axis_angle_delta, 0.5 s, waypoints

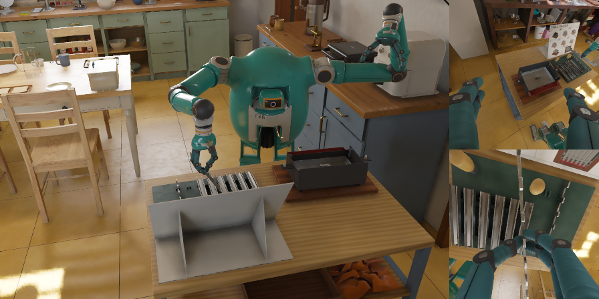R 603 -253 145, 3 -3 -100, 52 -85 4, 0, tips 0 -8 144, 12 7 146, -12 7 146. L 269 421 430, 72 -26 -65, -24 -96 12, 126, tips 0 75 145, 12 -74 147, -12 -74 147. Base. Camera 1813 -82 940, -86 -7 -51, -6 100 -3

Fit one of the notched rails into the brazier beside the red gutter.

right position: -7.3 18.1 2.2; rotation: 0.01 -0.03 1.00 29.0; thumb: 0.0 2.2 -1.4; index: 0.0 -1.9 -0.9; middle: 0.0 -1.8 -0.9
left position: 0.0 0.0 0.0
base: 0.0 0.0 0.0
